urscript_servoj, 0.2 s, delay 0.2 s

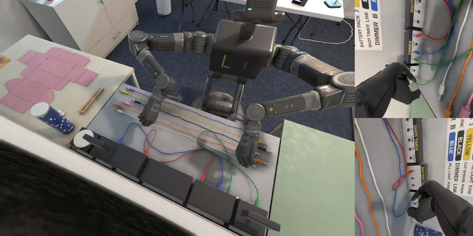R joints 123 65 -107 118 44 -77 29, 566 -372 90, 20 -64 -75, 96 29 0, 11, tips 15 28 124, 15 66 125, 7 43 74, -10 40 66, -21 39 59. L joints 129 27 -116 106 52 -73 45, 622 144 90, 33 58 -74, -87 50 0, 12, tips 15 -28 124, 15 -65 126, 6 -44 74, -10 -40 66, -21 -39 59. Torso joints 135. Base. Camera 870 -75 789, -46 -18 -87, -31 95 -3
servoj([2.1503, 1.1401, -1.8735, 2.0676, 0.7629, -1.3393, 0.5007]) # right
rq_move(225) # right
set_thumb([0.015, 0.028, 0.124]) # right
set_index([0.015, 0.066, 0.125]) # right
set_middle([0.007, 0.043, 0.074]) # right
set_ring([-0.010, 0.040, 0.066]) # right
set_little([-0.021, 0.039, 0.059]) # right
servoj([2.2507, 0.4799, -2.0297, 1.8450, 0.9029, -1.2684, 0.7796]) # left
rq_move(224) # left
set_thumb([0.015, -0.028, 0.124]) # left
set_index([0.015, -0.065, 0.126]) # left
set_middle([0.006, -0.044, 0.074]) # left
set_ring([-0.010, -0.040, 0.066]) # left
set_little([-0.021, -0.039, 0.059]) # left
set_torso([0.135])
set_base([0.000, 0.000, 0.0000])

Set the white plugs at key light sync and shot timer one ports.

servoj([2.1530, 1.2903, -1.9007, 2.0199, 0.7202, -1.3874, 0.5013]) # right
rq_move(226) # right
set_index([0.015, 0.065, 0.125]) # right
servoj([2.2232, 0.3440, -2.0263, 1.7832, 0.9767, -1.4751, 0.9659]) # left
rq_move(223) # left
set_torso([0.136])
set_base([0.000, 0.000, 0.0001])
